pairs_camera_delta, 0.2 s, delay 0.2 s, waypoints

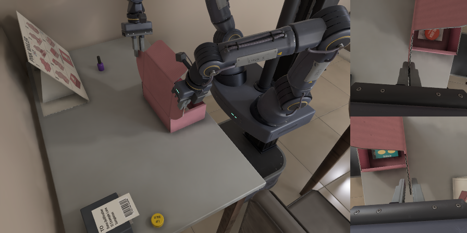R -146 -257 1053, 2 88 47, -88 24 -42, 14. L 23 -38 860, -29 49 82, 83 -31 47, 2. Base. Camera 800, 1 -67 -74

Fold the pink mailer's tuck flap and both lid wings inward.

R: position x=+5 y=-1 z=+2 rotation rx=-1.0 ry=+4.2 rz=+3.6 grip=-14 | L: position x=+5 y=-1 z=+3 rotation rx=+0.5 ry=-4.4 rz=-4.0 grip=-2 | base forward=+0 left=+0 turn_left=+0.0
